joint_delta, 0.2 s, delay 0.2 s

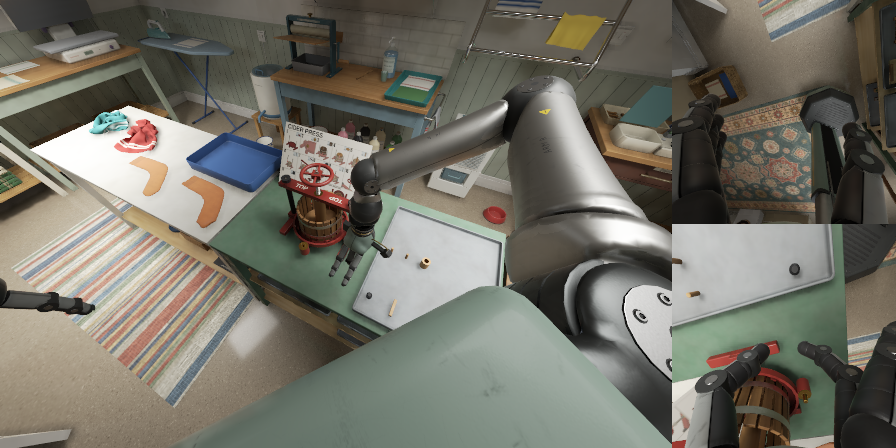R joints 100 47 -124 122 -64 -9 44, 427 -246 973, 1 0 -100, -46 89 0, 30, tips 0 -25 145, 23 101 131, 0 23 147, -23 101 130. L joints -19 133 23 128 -73 26 -111, 406 378 1215, -6 20 -98, 23 -95 -21, 126, tips 0 76 145, 23 -74 147, 0 -74 147, -23 -74 147. Torso joints 870. Base. Head -24 52. Camera 138 -44 1592, 55 -24 -80, -41 -91 0

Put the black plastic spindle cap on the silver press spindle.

R350537486511565343341501t500500500i500502498m500500500r500501499 L494497501501501494502500 T504 B500500500
